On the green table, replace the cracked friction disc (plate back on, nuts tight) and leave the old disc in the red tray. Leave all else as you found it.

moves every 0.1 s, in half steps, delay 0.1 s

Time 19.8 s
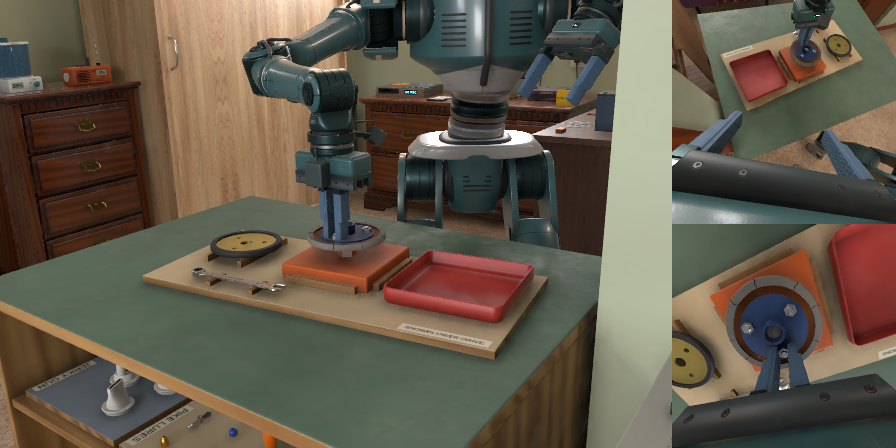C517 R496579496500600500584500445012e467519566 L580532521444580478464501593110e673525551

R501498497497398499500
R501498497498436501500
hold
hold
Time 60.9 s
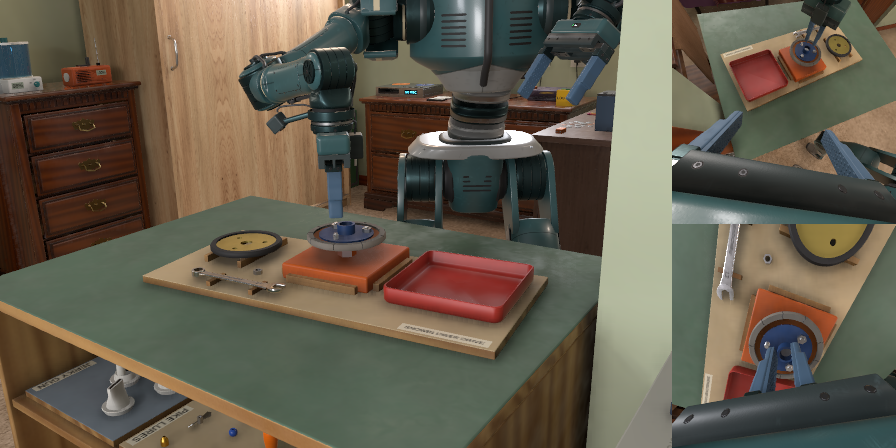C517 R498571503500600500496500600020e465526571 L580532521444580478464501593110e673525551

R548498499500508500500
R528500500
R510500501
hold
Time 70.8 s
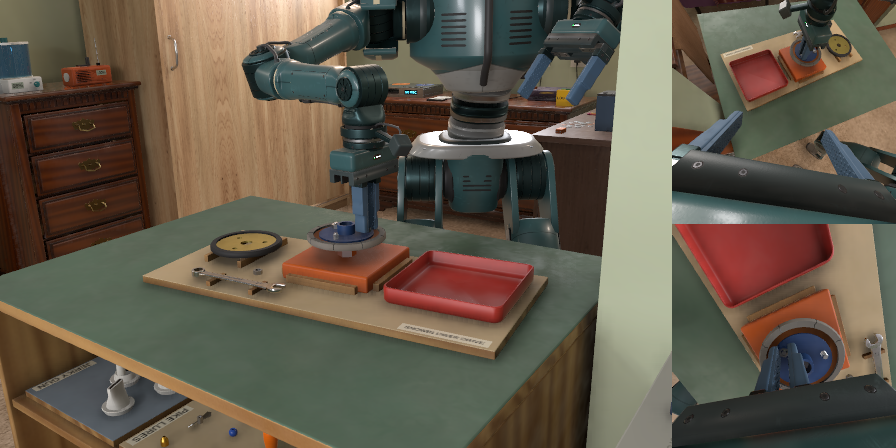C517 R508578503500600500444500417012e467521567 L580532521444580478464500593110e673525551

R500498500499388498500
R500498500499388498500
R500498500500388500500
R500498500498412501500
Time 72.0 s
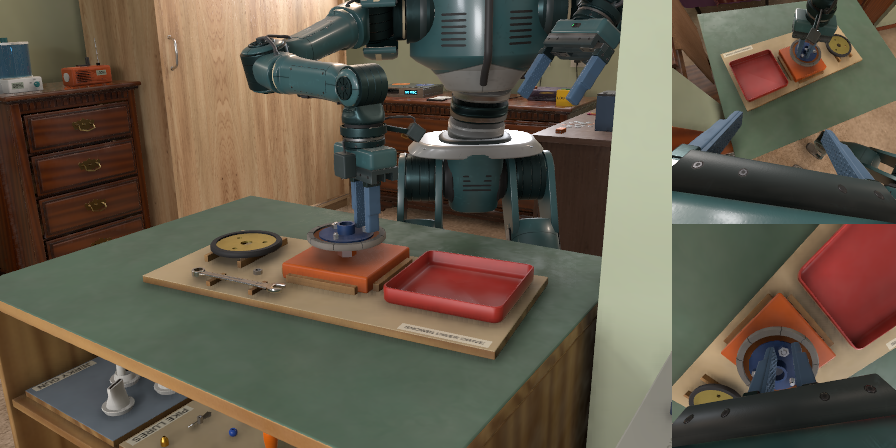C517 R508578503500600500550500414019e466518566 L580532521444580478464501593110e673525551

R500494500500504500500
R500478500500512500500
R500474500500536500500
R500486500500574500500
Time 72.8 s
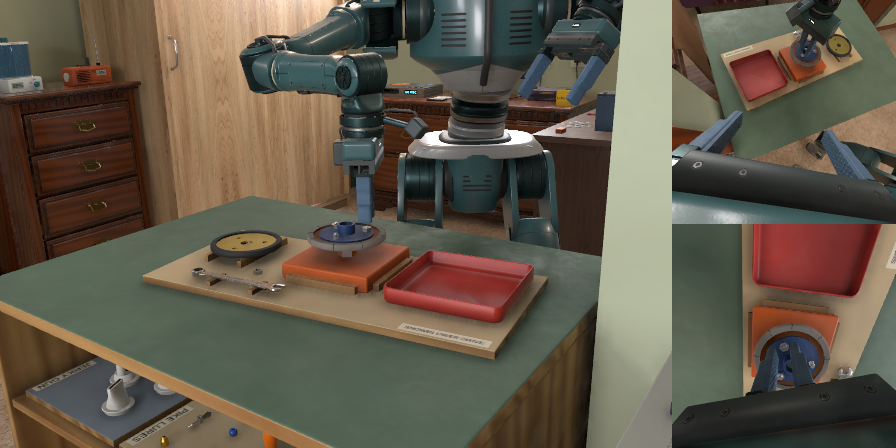C517 R508574503500600500474500404018e466518566 L580532521444580478464501593110e673525551

R500502500501608502500
R500500500502608499500
R500500500502608499500
R498500501501610502500
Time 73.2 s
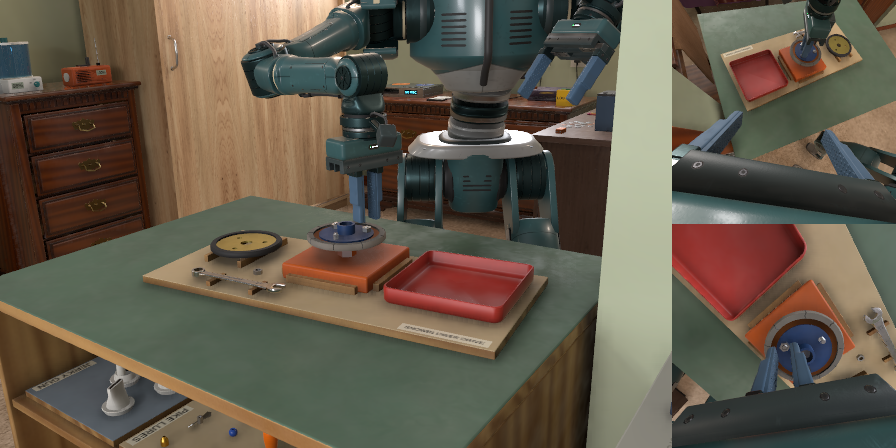C517 R508574503501600500412501453018e467520566 L580532521444580478464501593110e673525551

R500500500501608502500
R500500500500608500500
R500500500500608500500
R500500500500608500500
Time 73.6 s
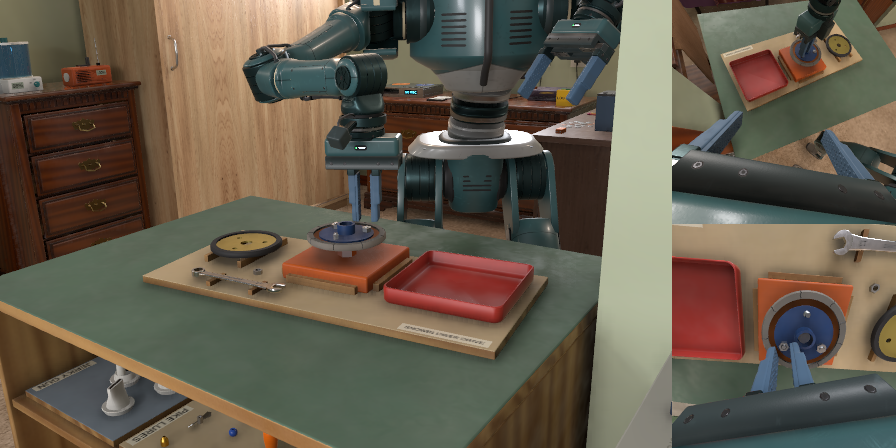C517 R508574503500600500405500531018e467522567 L580532521444580478464501593110e673525551

R500500500502608499500
R500502500502608499500
R500500500501608502500
R500500500501608502500
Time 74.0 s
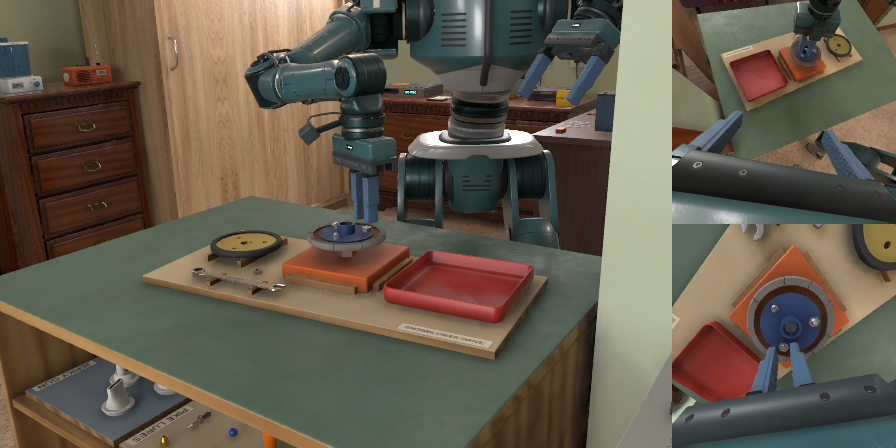C517 R508574503500600500457500590018e468525567 L580532521444580478464501593110e673525551

R500500500502608499500
R500500500502610499500
R500510500500588500500
R500524500501552502500
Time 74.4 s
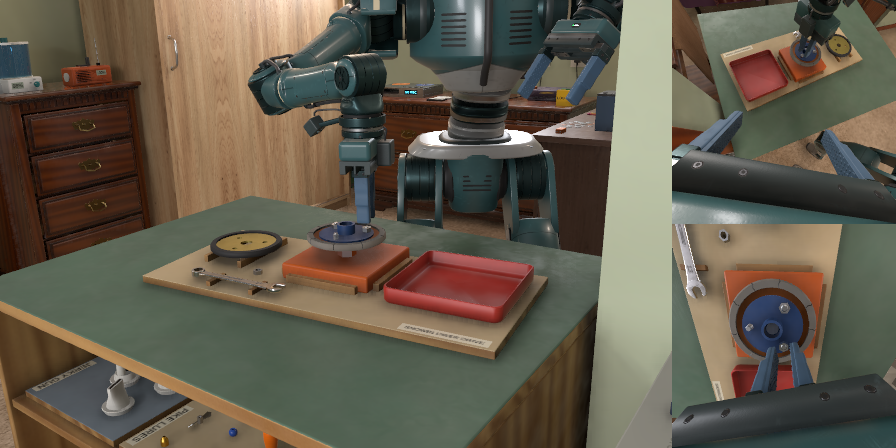C517 R508574503500600500535500594018e469528568 L580532521444580478464501593110e673525551

R500524500500524500500
R500514500500508500500
hold
hold
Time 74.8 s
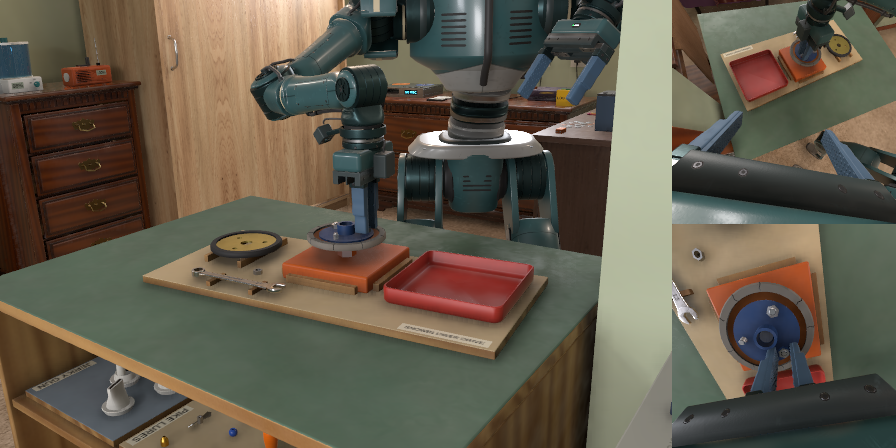C517 R508578503500600500550500587018e470530568 L580532521444580478464501593110e673525551

R500498500500500500489
hold
hold
hold
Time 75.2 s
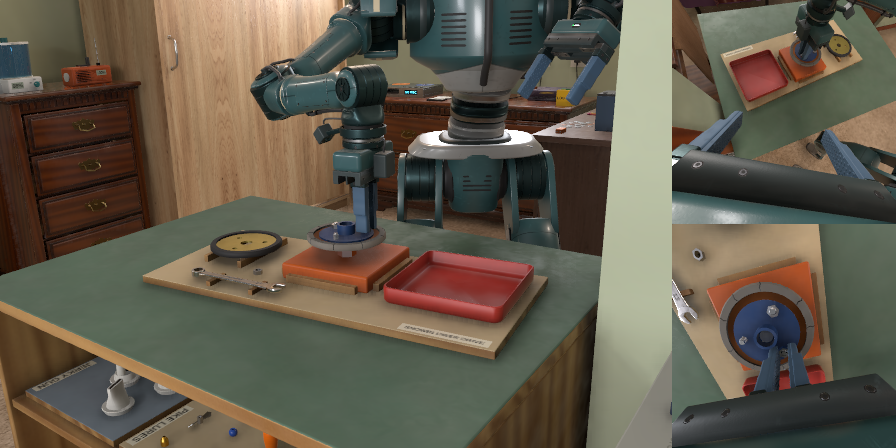C517 R508578503500600500550500587013e470530568 L580532521444580478464500593110e673525551

R500500500500474500500
R500500500500430500500
R500500500500400500500
R500500500500390500500
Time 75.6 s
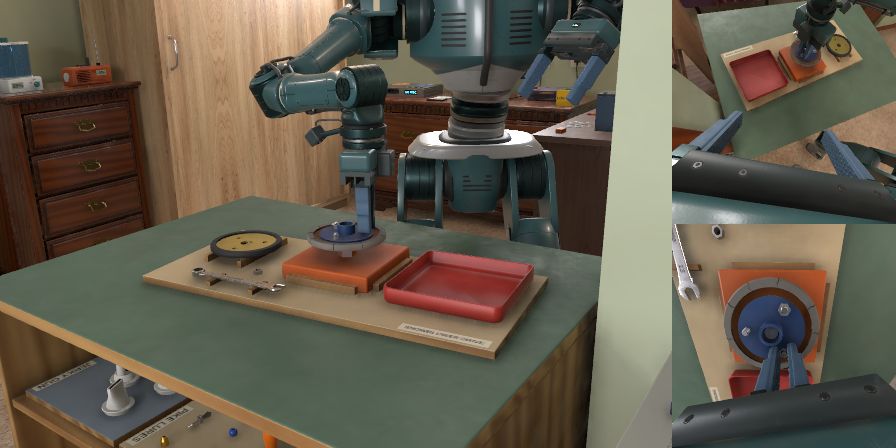C517 R508578503500600500518500598012e470529568 L580532521444580478464501593110e673525551

R500500500497388499500
R500500500497388499500
R500500500500388500500
R500500500500388500500
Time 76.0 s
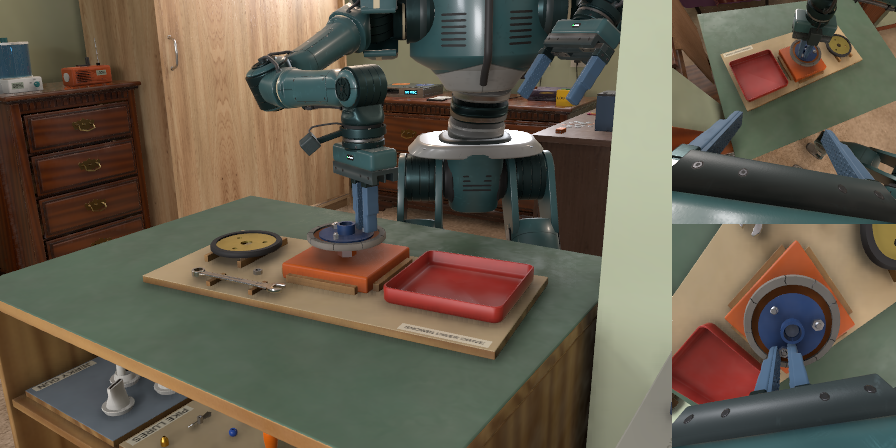C517 R508578503500600500439500579012e468526568 L580532521444580478464501593110e673525551

R500498500498388501500
R500498500497388499500
R500498500499386498500
R500498500500388500500
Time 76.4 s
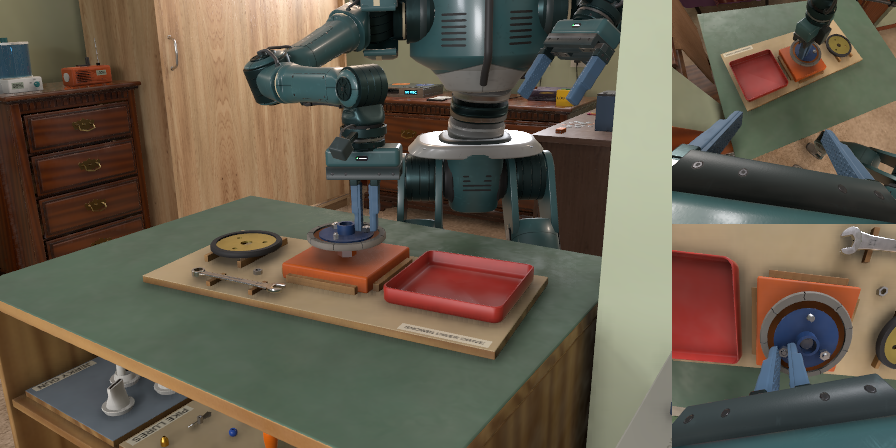C517 R508578503500600500400500508012e467523567 L580532521444580478464501593110e673525551

R500498500500388500500
R500498500498388501500
R500498500497388499500
R500498500499386498500
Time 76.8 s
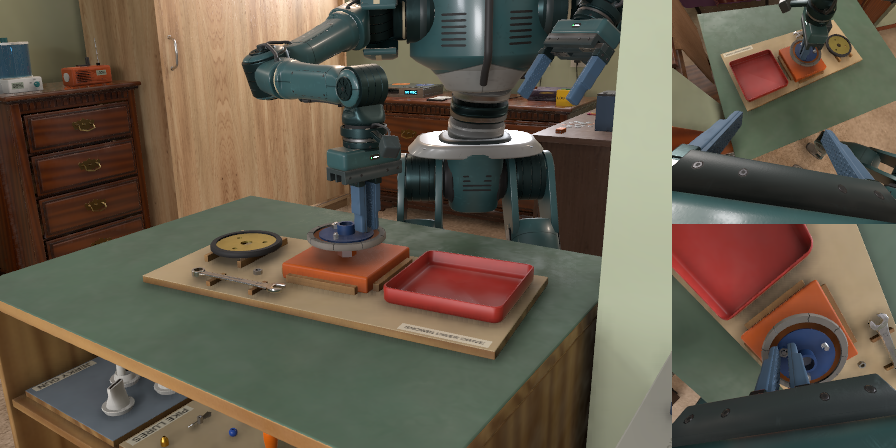C517 R508578503500600500427500431012e467521567 L580532521444580478464501593110e673525551

R500498500500388500500
R500498500500388500500
R500498500498388501500
R500498500498388501500
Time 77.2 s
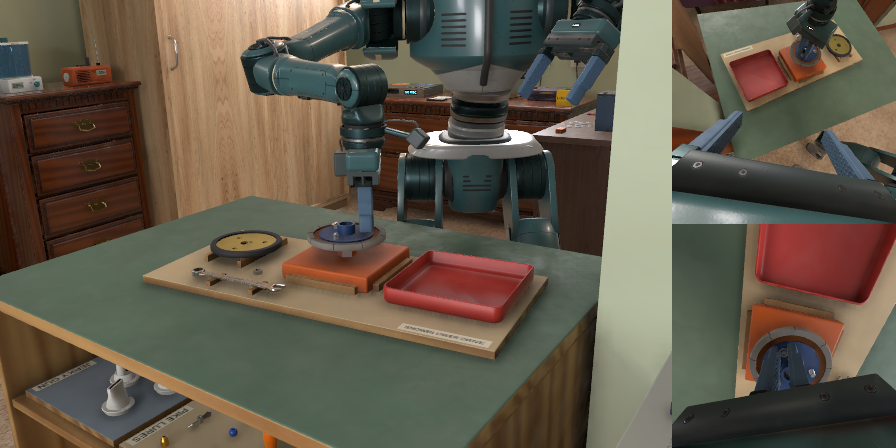C517 R508578503500600500502500400012e466519566 L580532521444580478464501593110e673525551

R500498500500412500500
R500498500500456500500
hold
hold
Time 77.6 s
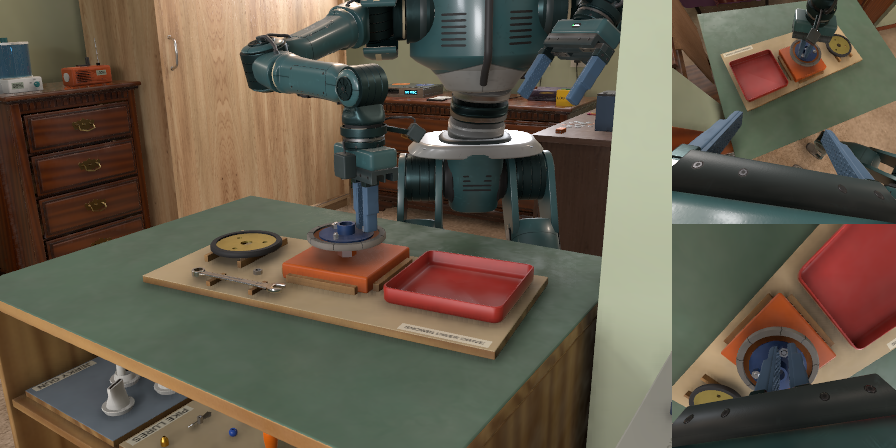C517 R508578503500600500551500414012e466517566 L580532521444580478464500593110e673525551

R500498500500502500510
R500498500500500500506
R500500500500500500500
hold
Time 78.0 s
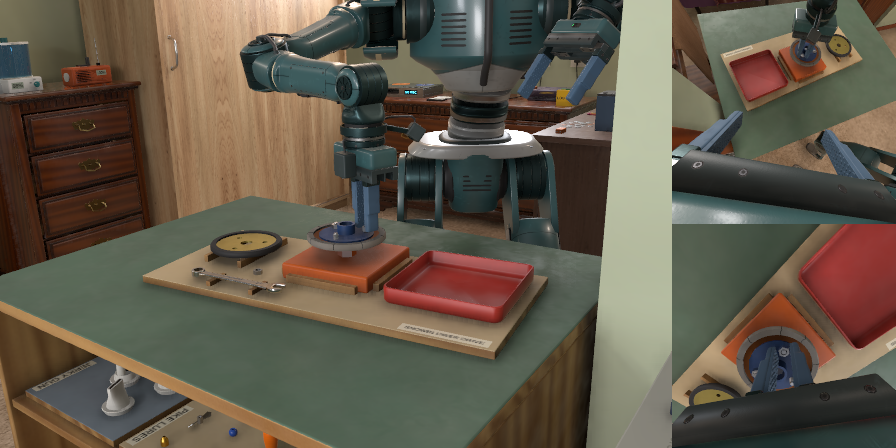C517 R508578503500600500551500414018e466517566 L580532521444580478464501593110e673525551

R500498500500502500500
R500486500500508500500
R500474500500520500500
R500480500500556500500
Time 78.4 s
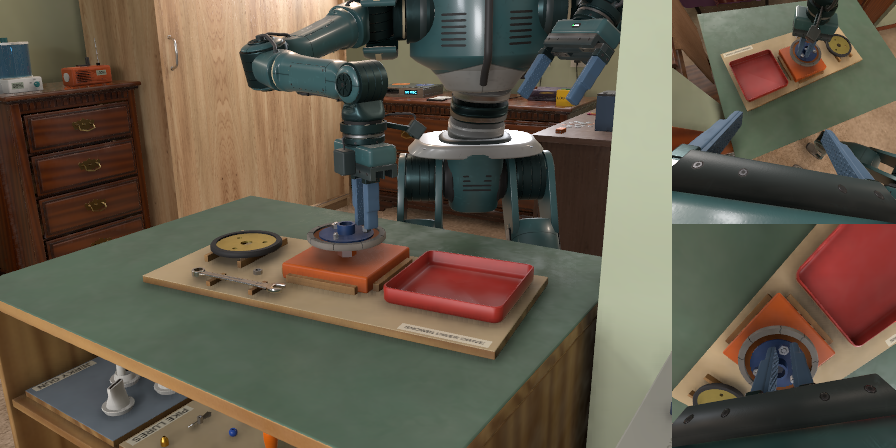C517 R508576503500600500547500412018e466517566 L580532521444580478464501593110e673525551

R501494502502590499500
R501502502502604499500
R500502500500608500500
R500500500500608500500
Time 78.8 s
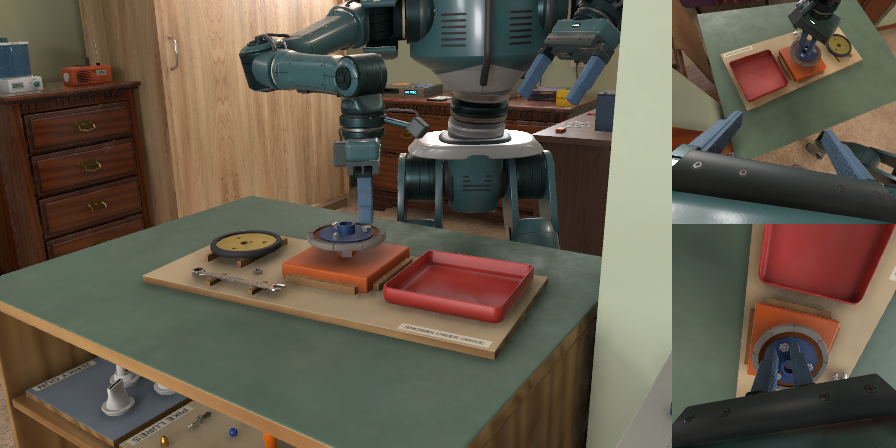C517 R508574503500600500483500401018e466517566 L580532521444580478464500593110e673525551

R500500500502608499500
R500500500502608499500
R500500500501608502500
R500500500501608502500
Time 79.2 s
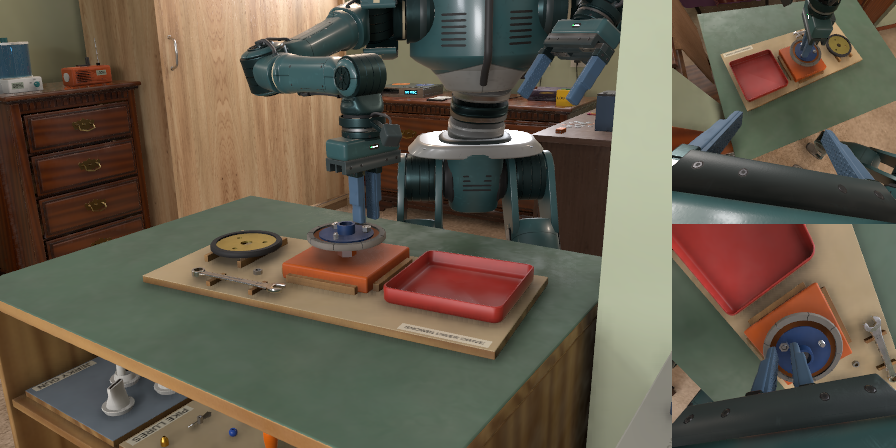C517 R508574503500600500417500444018e466519566 L580532521444580478464501593110e673525551

R500500500500610500500
R500500500500608500500
R500500500502608499500
R500502500502608499500
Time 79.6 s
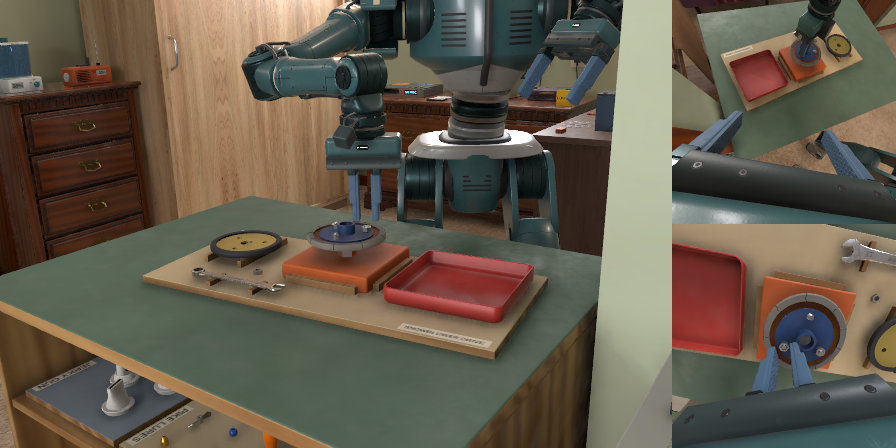C517 R508574503500600500402500521018e467521567 L580532521444580478464501593110e673525551

R498502501501610502500
R500500500501608502500
R501500502502608499500
R500500500502608499500
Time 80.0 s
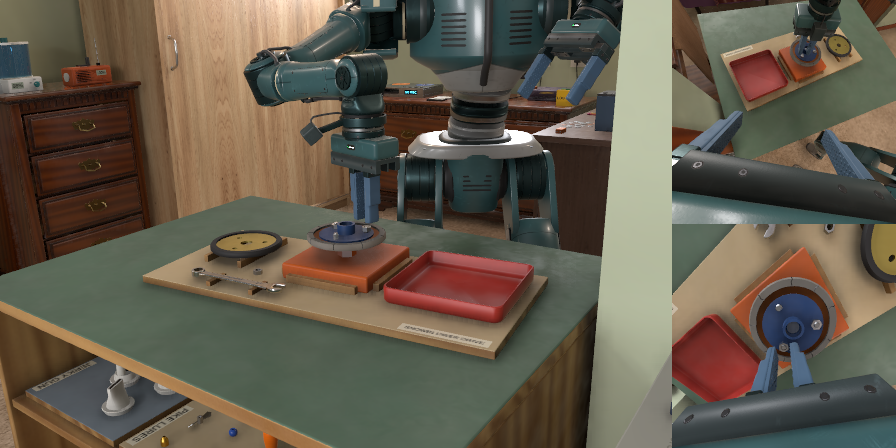C517 R508574503500600500448500586018e468524567 L580532521444580478464501593110e673525551

R500500500501608502500
R500500500501608502500
R500502500500602500500
R500514500500570500500
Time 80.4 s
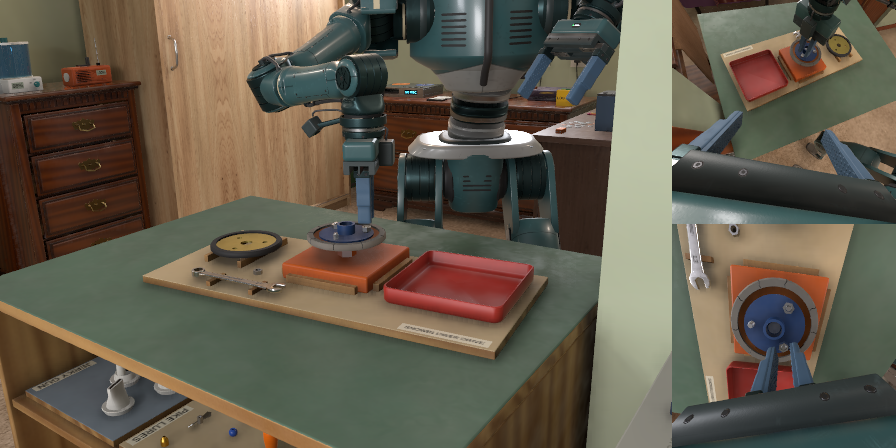C517 R508574503500600500526500597018e469526567 L580532521444580478464501593110e673525551

R500526500500536500500
R500520500500514500500
hold
hold
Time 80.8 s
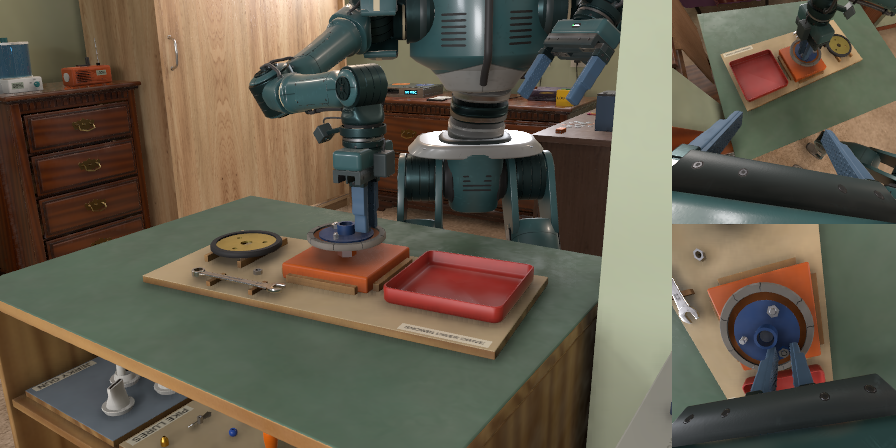C517 R508578503500600500550500587018e470529568 L580532521444580478464501593110e673525551

R500500500500500500489
hold
hold
hold
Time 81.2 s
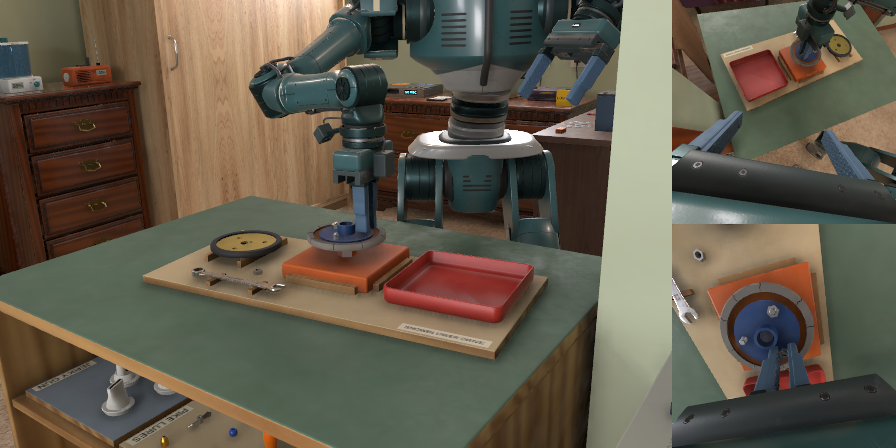C517 R508578503500600500550500587012e470529568 L580532521444580478464501593110e673525551

R500500500500492500500
R500500500500452500500
R500500500500412500500
R500500500500392500500
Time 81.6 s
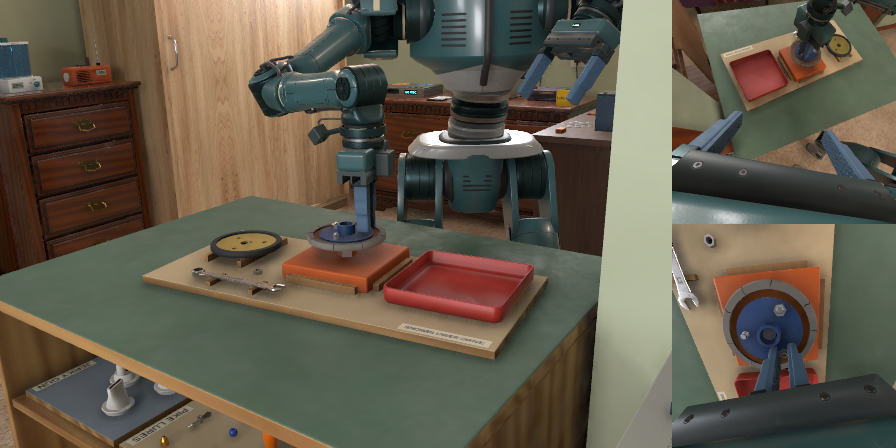C517 R508578503500600500528500596012e469529568 L580532521444580478464501593110e673525551

R500498500500388500500
R501498502500388500500
R501498502499388498500
R501498502499388498500
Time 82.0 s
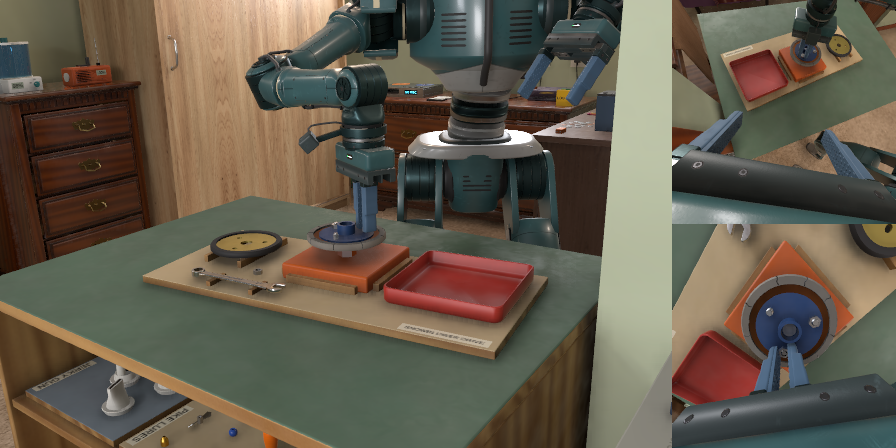C517 R508578503500600500448500585012e468525567 L580532521444580478464500593110e673525551

R501498502500388500500
R501498502500388500500
R500498500499388498500
R500498500497388499500
